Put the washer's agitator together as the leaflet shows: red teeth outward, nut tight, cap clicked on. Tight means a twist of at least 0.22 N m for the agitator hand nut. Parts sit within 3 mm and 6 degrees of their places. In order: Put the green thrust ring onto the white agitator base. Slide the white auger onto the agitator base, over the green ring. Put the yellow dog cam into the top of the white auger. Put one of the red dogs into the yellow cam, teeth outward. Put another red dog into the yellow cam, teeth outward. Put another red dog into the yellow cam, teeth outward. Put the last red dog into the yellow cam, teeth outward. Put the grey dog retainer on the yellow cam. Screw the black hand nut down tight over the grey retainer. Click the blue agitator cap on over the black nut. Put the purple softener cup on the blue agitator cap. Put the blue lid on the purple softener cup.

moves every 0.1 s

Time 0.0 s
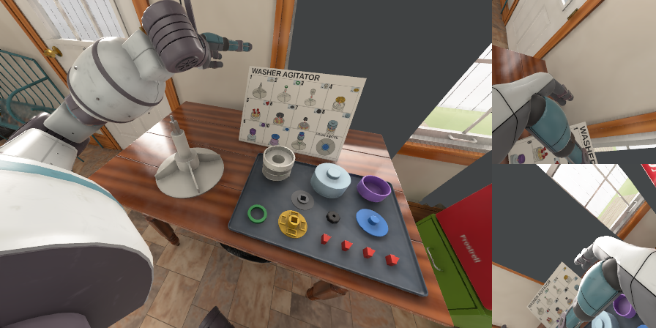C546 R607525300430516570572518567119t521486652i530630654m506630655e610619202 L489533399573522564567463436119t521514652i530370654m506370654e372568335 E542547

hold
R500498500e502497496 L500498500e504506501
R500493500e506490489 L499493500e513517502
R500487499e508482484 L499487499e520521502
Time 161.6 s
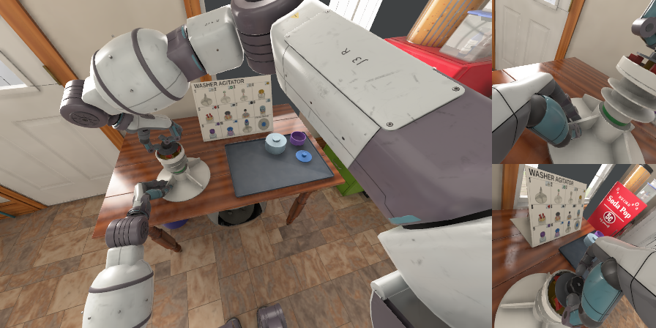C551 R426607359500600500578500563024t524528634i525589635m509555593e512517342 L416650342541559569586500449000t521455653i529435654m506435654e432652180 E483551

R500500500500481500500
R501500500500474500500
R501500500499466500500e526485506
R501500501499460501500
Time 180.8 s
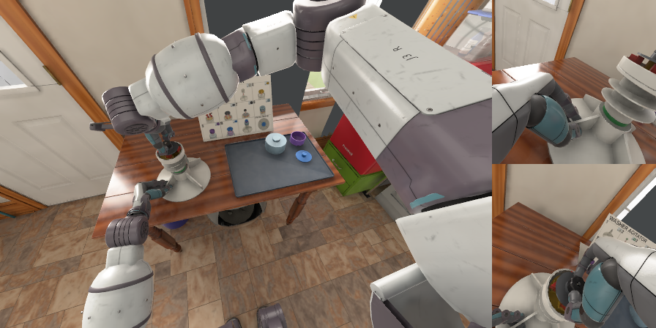C551 R427607360499600501497499600014t523534633i526581636m509556578e537519350 L416650342541559569586500449000t522455653i529435654m506435655e432652180 E483551

R499500501500519499500
R499500501499514499500e484500497
R500500501499508499500
hold
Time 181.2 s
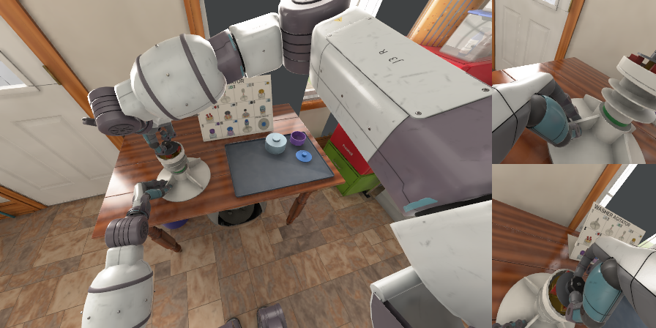C551 R426607359499600500516500599014t521534633i527581636m509556578e532520349 L416650342541559569586500449000t522455653i529435654m506434655e432652180 E483551

hold
Rt507511496i501489496
Rt502504499i500496499
Rt500499500i500501500
hold
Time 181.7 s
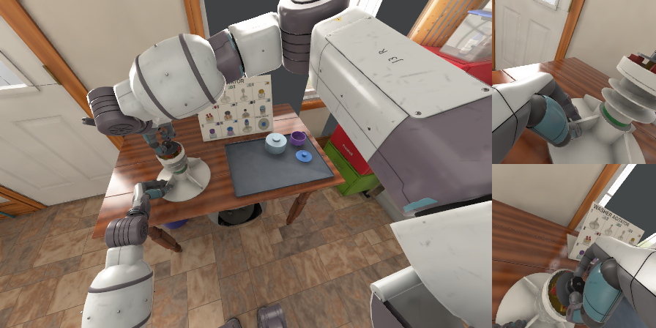C551 R427607359500600500517500599016t520533634i526581636m509556578e532520349 L416650342541559569586500449000t522455653i529435654m506434655e432652180 E483551

Rt501499500i500501500
Rt501499500i500501500
Rt501497500i500504500
Rt502493499i499508499m500499504
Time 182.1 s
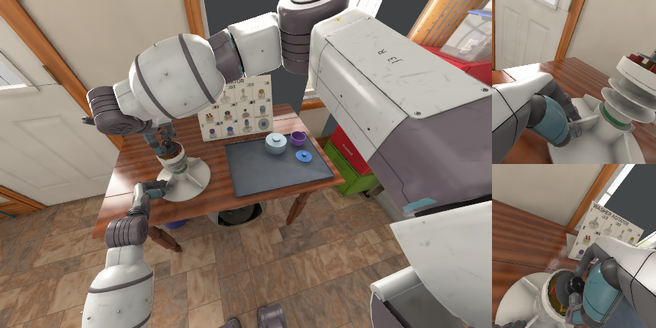C551 R427607360500600500518500598020t520530634i526584636m509556579e531520348 L416650342541559569586500449000t522455653i529435654m506435655e432652180 E483551

Rt504490500i499508499m500500507
Rt504494500m500500507
Rt502500500i499502500m500500508
Ri499500500m500499506
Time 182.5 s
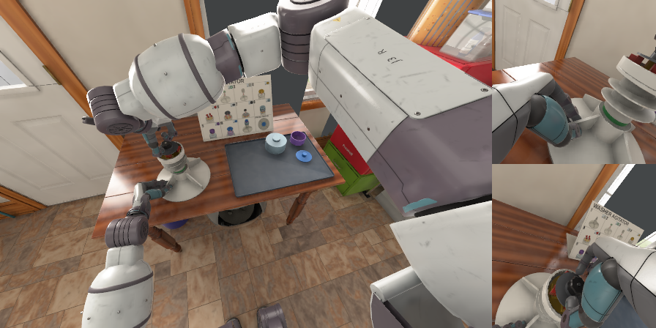C551 R427607360500600500518500598029t524524634i525591635m509555588e531520348 L416650341541559569586500449000t522455653i529435654m506435655e432652180 E483551

Rm499499506
Rt500501500
Rm500500502
R500498500
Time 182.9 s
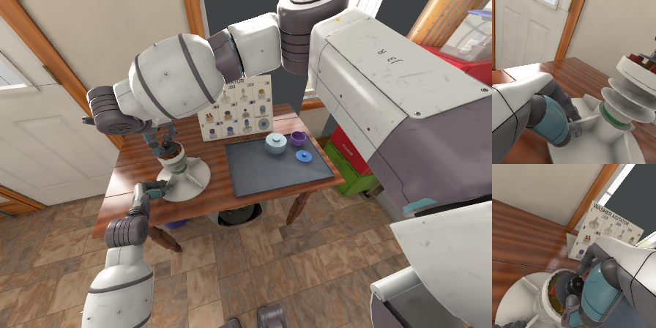C551 R427607360500600500518500598027t524525633i525591635m508554593e531520348 L416650341541559569586500449000t522455653i529435654m506435655e432652180 E483551

R503488501
R509478503501501501500
R526481508501502504500
R544493514501502507500e553495506
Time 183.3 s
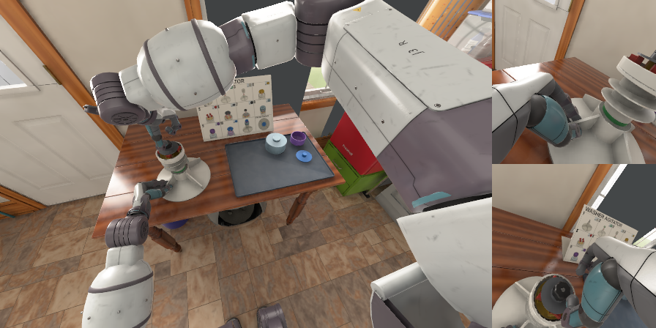C551 R434600362496600501520499598027t524525633i525591635m509554593e539517350 L416650342542559570586500449000t522455653i529435654m506435655e433652180 E483551

R555503518502502508500e564499505
R557507518502502508500e566504502
R555511517502502507500e565509499
R554512517502503507500e565512496
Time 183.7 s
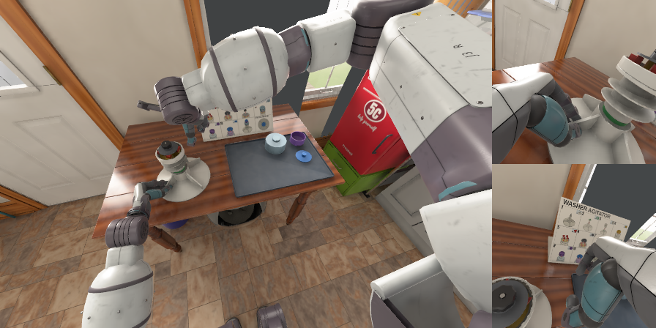C551 R457603370485599505522498597027t524525633i525591635m509554593e566518351 L416650342541559569586500449000t521455653i529435654m506435655e432652180 E483551

R554513517502503508500e565513492 Le501501501
R555515517502503508500e565514487
R553512518502502508500e563512483 Le502498500
R553517516502502507500e561516481
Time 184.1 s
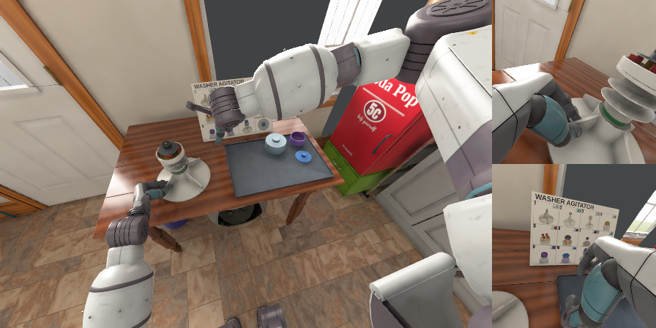C551 R480610378474596509526498597027t524525633i525591635m509554593e594524346 L416651342541559570586500449000t522455653i529435654m506435655e432651180 E483551

R554517516502502507500e560517477
R553513518503503508500e558515473
R553515518502503508500e555516470
R553517517502502508500e553516467
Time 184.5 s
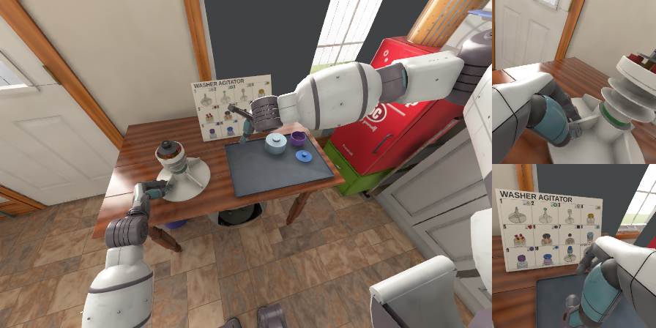C551 R502615386463592513530498595027t524525633i525591635m509554593e619530334 L416650342541559569586500449000t522455653i529435654m506435654e432652180 E483551

R553517517503502508500e550514465
R553518517503503508500e546515464
R552517518502503508500e541514464
R552519518502503508500e536513465
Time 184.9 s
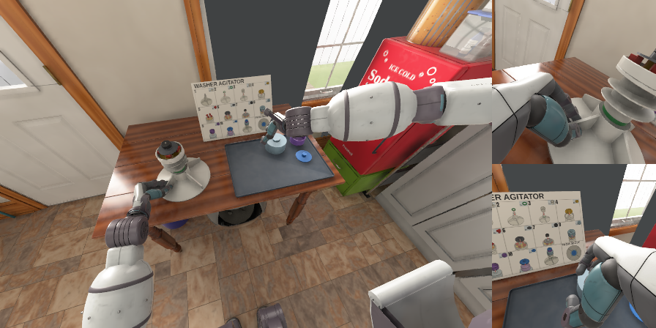C551 R524623394453587517533499594027t524525633i525591635m509554593e639537319 L416650342541559569586500449000t522455653i529435654m506435654e432652180 E483551

R551519519503503508500e530511468
R551521519503503508500e527511469
R548522519503502508500e522510473
R544523518503502508500e515509480
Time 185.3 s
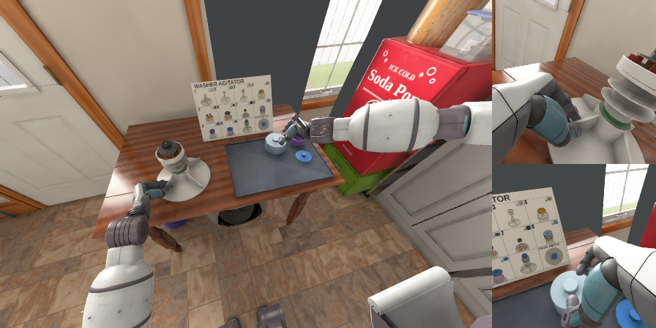C551 R545632402444580522536499593027t524525633i525591635m509554593e650541307 L416650342541559569586500449000t522455653i529435654m506435654e432652180 E483551

R531522515502502506500
R517519511501502504500
R506511507
hold
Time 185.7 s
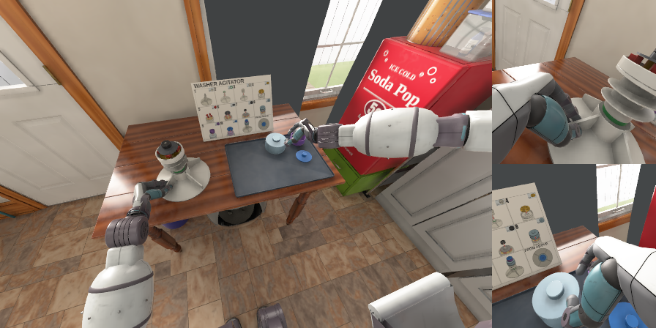C551 R552638406441577524538500593027t524525633i525591635m509554593e652544304 L416650341541559569586500449000t522455653i529435654m506435654e432652180 E483551

Lt502476491
hold
R498500501
R489502505
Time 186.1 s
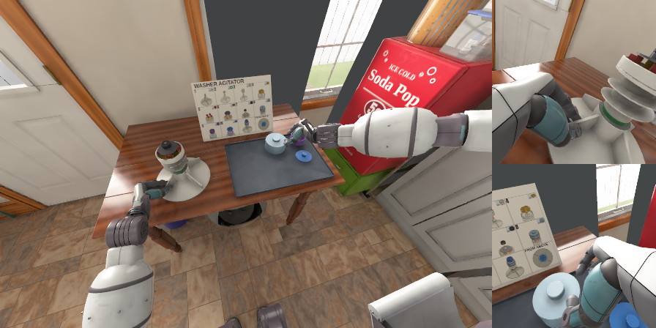C551 R551638407441577524538500592027t524525633i525591635m509554593e652544304 L416650342541559569586500449000t521455653i529435654m506435654e432652180 E483551

R479504508
R475507509
R478509508
R485510506
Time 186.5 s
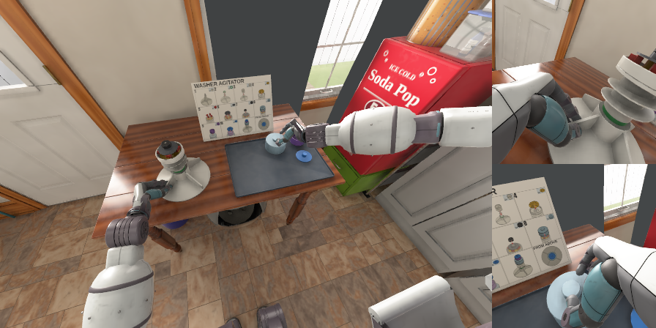C551 R541641410441577524538500592027t524525633i525591635m509554593e646547312 L416650342541559569586500449000t521455653i529435654m506435654e433652180 E483551

R490510504
R492510503e491504509
R493510503e492503508
R496506502e495501505
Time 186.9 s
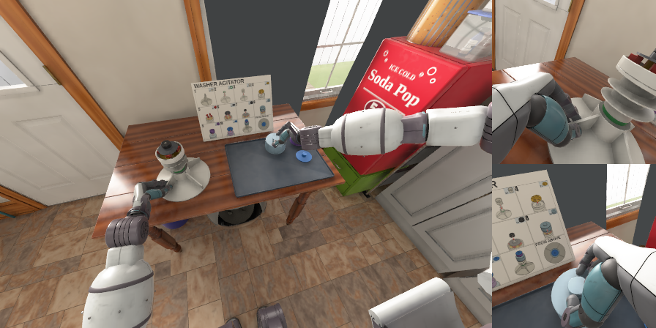C551 R538645412441577524538500592027t524525633i525591635m509554592e642549316 L416650342541559569586500449000t521455653i529435654m506435654e432652180 E483551

hold
R499500500500500501500
hold
hold
Rt500502500i500498500
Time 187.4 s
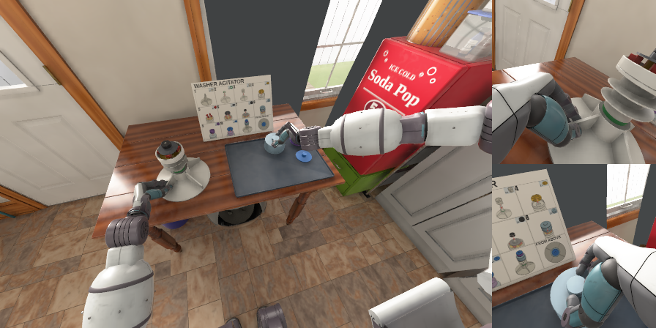C551 R538645412440577524538500592027t524525633i525591635m509554593e642549316 L416650342541559569586500449000t521455653i529435654m506435654e432652180 E483551

Rt500505500i500495500
Rt500505500
Rt500504500i500495500
Rt500498500i500499500
Rt501502499i501496499m500500499
Rt501506497i501493497m500499496
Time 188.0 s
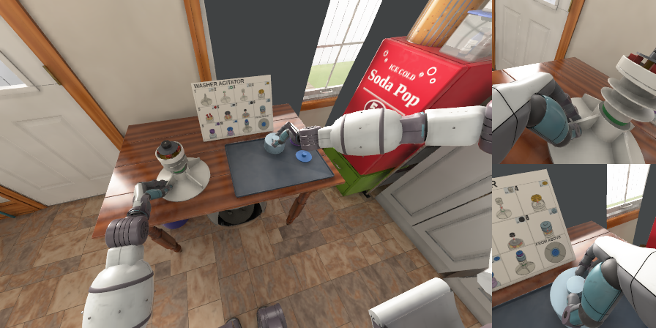C551 R538645412440576524538500592022t524528634i525586635m509554593e642549316 L416650342541559569586500449000t521455653i529435654m506435654e432652180 E483551

Rt501510497i502491496
R500500500i501492497m500500496
Rt501510498i502490497m500500496
Rm500500496
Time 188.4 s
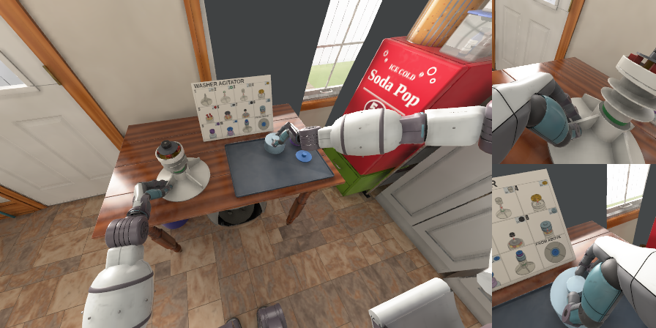C551 R538646412440576524538500592019t524530633i526585635m509554587e642549316 L416650342541559569586500449000t521455653i529435654m506435654e432652180 E483551

Rm500500496
Rm500500496
R500498500
R498490499m500500496
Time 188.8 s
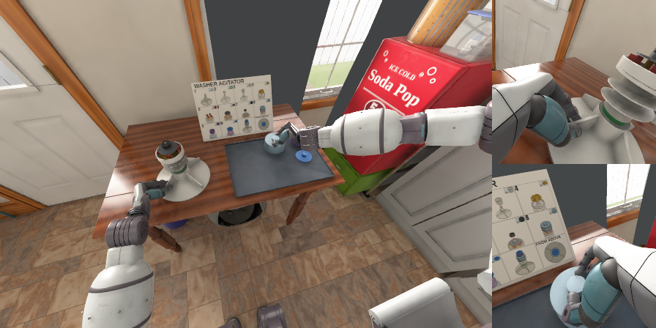C551 R538645412440577524538500592018t525531633i526585635m509554582e642549316 L416650342541559569586500449000t521455653i529435654m506435654e432652180 E483551

R495481498
R485471493
R474464488m500502499e497488504
R465464484e492488509
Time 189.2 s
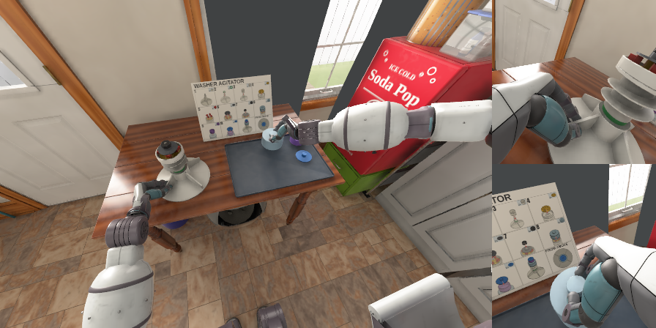C551 R532634409440576525538500592019t524531633i526585635m509554579e642545316 L416650342541559569586500449000t521455653i529435654m506435654e432652180 E483551

R459467483e488489513
R456470481e484491516
R456471480e480493518
R455473480e479493519
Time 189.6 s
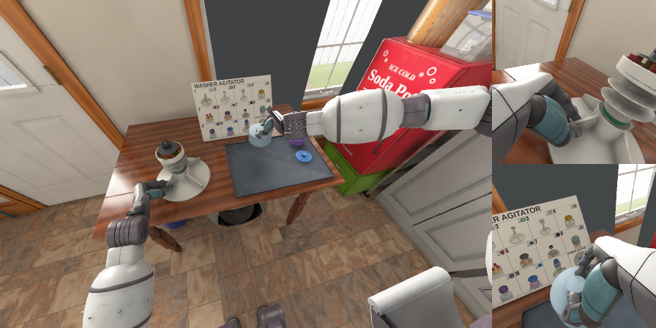C551 R516622402440576525538500592019t524531633i526585635m509556579e636541322 L416651342541559569586500449000t521455653i529435654m506435654e432652180 E483551

R455474480e475493521
R454474480e472492522
R454477479e468492523
R453476480e467491523
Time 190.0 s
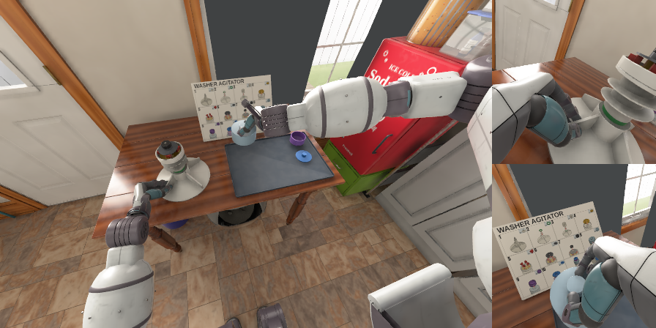C551 R494610392440576525539500592019t524531633i526585635m509556579e624538331 L416651342541559569586500449000t521455653i529435654m506435654e432652180 E483551

R454477479e463491523
R453478478e462492522
R453478479e459492521
R452478479e454490521
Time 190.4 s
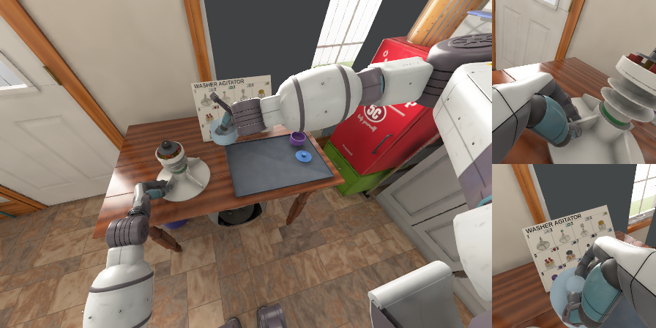C551 R474601382440576525538500592019t524531633i526585635m509556579e608535341 L416651342541559569586500449000t521455653i529435654m506435654e432652180 E483551

R453480479e453491519
R452480479e452491517
R452479479e450490515
R452482478e448491513
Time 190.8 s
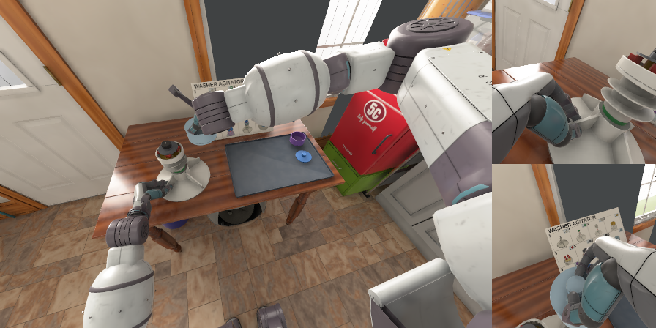C551 R454592373440576524538501592019t524531633i526585635m509556579e587531348 L416651342541559570586500449000t521455653i529435654m506435654e432652180 E483551

R452483478e446492510
R451484478e446493508
R452491478e447497506
R461506482e453506503
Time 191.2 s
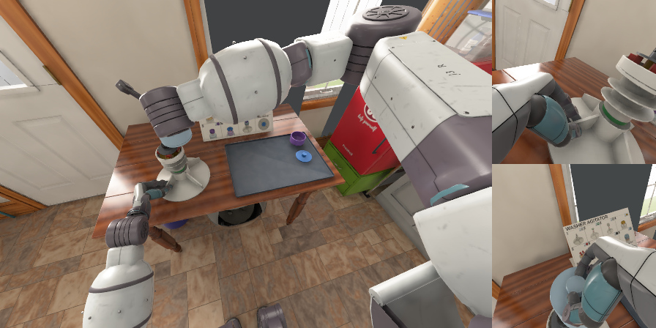C551 R433585363440576524538501592019t524531633i526585635m509556579e564528352 L416650342541559570586500449000t522455653i529435654m506435654e433652180 E483551

R472520487501500500500
R486528494e483528501
R496524498e496534500
R502514500e503523500
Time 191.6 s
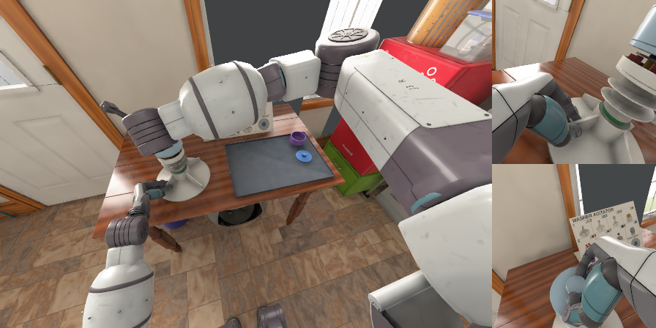C551 R425594359441577525538500592019t524531633i526585635m509556579e555538352 L416650342541559569586500449000t522455653i529435654m506435654e433652180 E483551

hold
R500499500
hold
hold
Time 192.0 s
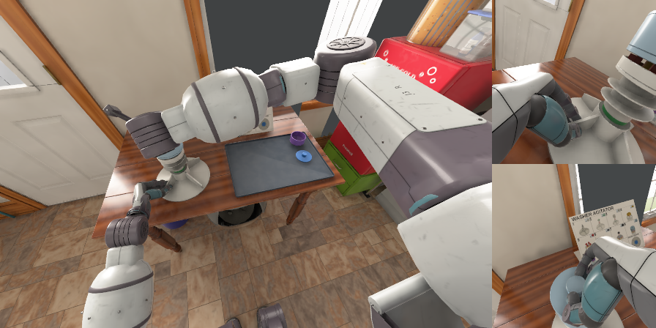C551 R426596359440576525538500592019t524531633i526585635m509556579e555540352 L416650342541559569586500449000t521455653i529435654m506435654e432652180 E483551

hold
R499504500499500500500
R498508500498500500500
R498509500
R499508501
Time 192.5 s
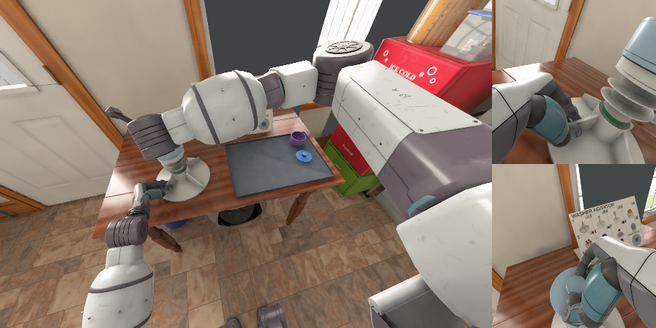C551 R425599359440577523538502592019t524531633i526585635m509556579e555541352 L416650341541559569586500449000t521455653i529435654m506435654e432652180 E483551

R500509500
R500511500e501516499
R499513500e501522498
R498517501e501522498
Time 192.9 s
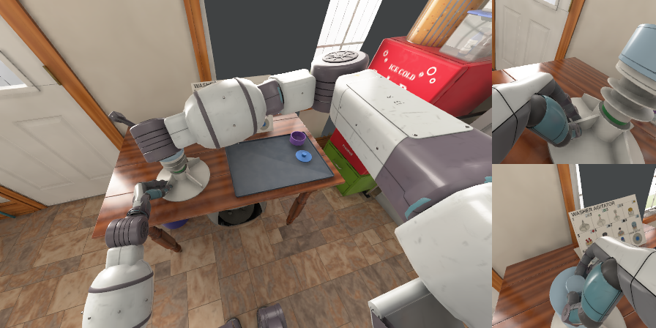C551 R425601360440576524538501592019t526531633i527585634m509556579e555547352 L416650342541559569586500449000t521455653i529435654m506435655e432652181 E483551

R497522501499500500500
R496525502
R496525502
R496524502
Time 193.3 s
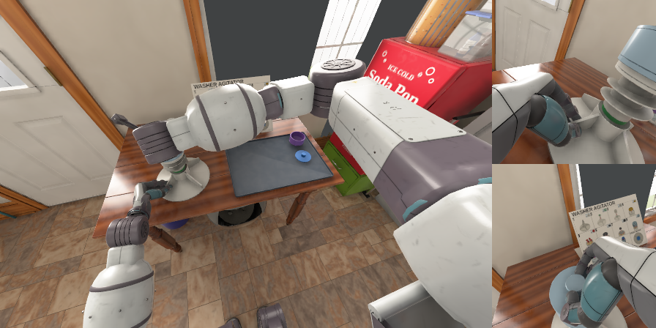C551 R424602361439576524538501593019t527531632i527585633m509556579e555550353 L415651342541559570586501449000t522454653i529434655m506434655e432652181 E483551

R497518501
R498511501
R499504501e499500500
R500498500e500496500
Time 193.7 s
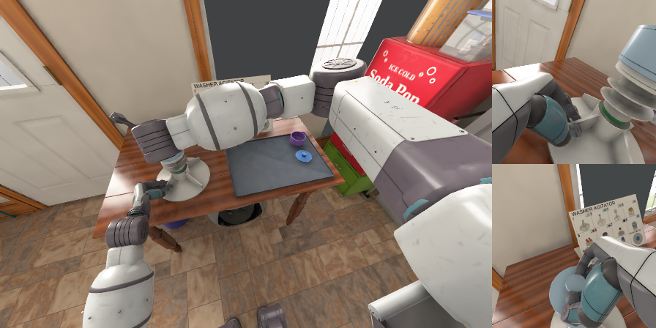C551 R425601360440577524538501592019t526531633i527585634m509556579e556549352 L416650342541559570586500449000t522455653i529434655m506434655e432652180 E483551

R500495500e501496500
R500493500e501496500
hold
hold
